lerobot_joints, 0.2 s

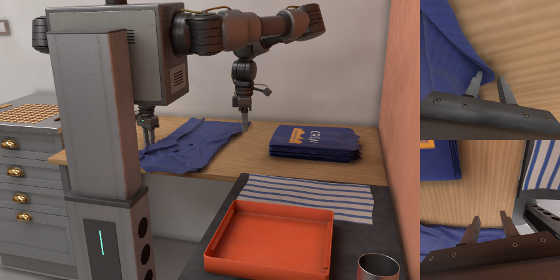R joints 94 45 -117 129 -69 -13 66, 390 -290 161, 1 0 -100, -97 -26 -1, 44. L joints 74 19 -111 75 -61 -7 116, 532 183 14, -1 -1 -100, 51 86 -2, 34. Torso joints 841. Base. Camera -1057 -637 628, 90 30 -33, 31 -95 -4
{"right_j1.pos": 93.9, "right_j2.pos": 44.6, "right_j3.pos": -116.5, "right_j4.pos": 128.7, "right_j5.pos": -69.1, "right_j6.pos": -12.7, "right_j7.pos": 66.3, "right_grip.pos": 40, "left_j1.pos": 74.1, "left_j2.pos": 18.6, "left_j3.pos": -111.0, "left_j4.pos": 74.8, "left_j5.pos": -60.9, "left_j6.pos": -7.0, "left_j7.pos": 116.5, "left_grip.pos": 31, "t1.pos": 840.9, "forward.pos": 0.0, "left.pos": 0.0, "turn_left.pos": 0.0}

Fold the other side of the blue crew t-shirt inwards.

{"right_j1.pos": 94.0, "right_j2.pos": 44.6, "right_j3.pos": -116.5, "right_j4.pos": 128.7, "right_j5.pos": -69.1, "right_j6.pos": -12.6, "right_j7.pos": 66.3, "right_grip.pos": 40, "left_j1.pos": 73.8, "left_j2.pos": 18.5, "left_j3.pos": -110.9, "left_j4.pos": 75.2, "left_j5.pos": -60.8, "left_j6.pos": -7.5, "left_j7.pos": 116.9, "left_grip.pos": 27, "t1.pos": 840.6, "forward.pos": 0.2, "left.pos": 0.0, "turn_left.pos": 0.0}
